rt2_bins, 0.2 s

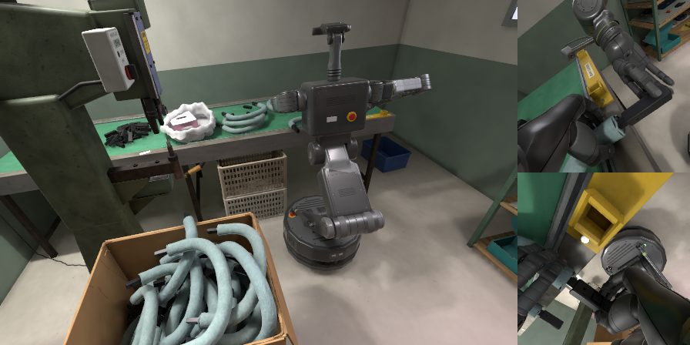R 321 -201 782, -6 100 -6, -7 -6 -100, 22, tips 12 30 124, 20 67 125, 4 67 125, -13 62 122, -28 63 109. L 426 -193 771, -11 0 -99, -2 100 0, 33, tips 11 -20 124, 20 -68 125, 3 -68 126, -13 -68 122, -28 -64 109. Base. Camera -1124 541 1494, 82 -10 -57, -17 -98 -7

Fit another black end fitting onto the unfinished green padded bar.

0 129 128 128 128 128 128 237 128 128 128 128 128 128 128 128 128 128 128 128 128 128 128 127 128 128 128 128 128 208 128 128 128 128 128 128 128 128 128 128 128 128 128 128 128 128 128 128
